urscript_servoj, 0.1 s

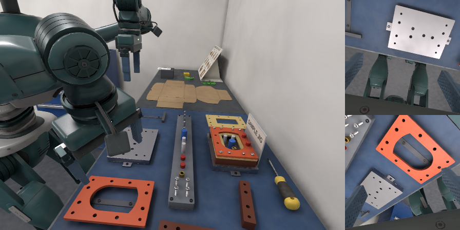R joints 76 72 -63 112 -73 92 -102, 397 -282 980, -2 34 -94, -60 -75 -26, 110. L joints 110 26 -83 112 -68 98 -92, 348 54 1059, 0 0 -100, 0 -100 0, 110. Torso joints 345. Base. Camera 522 -551 1202, -5 90 -43, 100 7 4
servoj([1.3327, 1.2555, -1.1073, 1.9488, -1.2760, 1.6108, -1.7778]) # right
rq_move(0) # right
servoj([1.9120, 0.4614, -1.4449, 1.9497, -1.1807, 1.7082, -1.6069]) # left
rq_move(0) # left
set_torso([0.345])
set_base([0.000, 0.000, 0.0000])

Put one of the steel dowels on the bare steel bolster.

servoj([1.4921, 1.1711, -1.2717, 1.9169, -1.3008, 1.6307, -1.7295]) # right
servoj([1.9114, 0.4620, -1.4452, 1.9502, -1.1811, 1.7074, -1.6071]) # left
